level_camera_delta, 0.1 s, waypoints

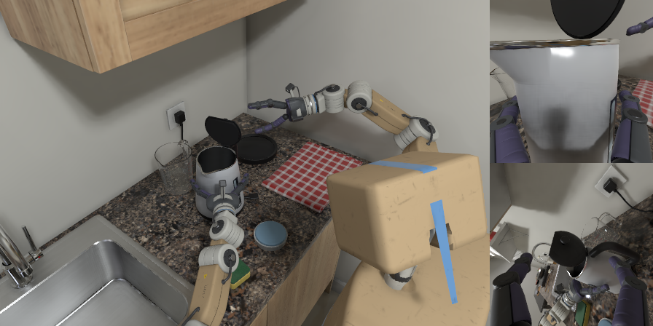R 26 550 901, -97 22 -11, 15 89 44, 123, tips 0 -71 146, 0 69 146. L -86 710 816, -14 9 99, 99 0 14, 126, tips 0 83 142, 0 -83 141. Camera 829, -1 62 78, 100 1 0

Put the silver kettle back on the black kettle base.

R493524468534504491503t500484494i500515495 L513489438497503509500t500499500i500502501
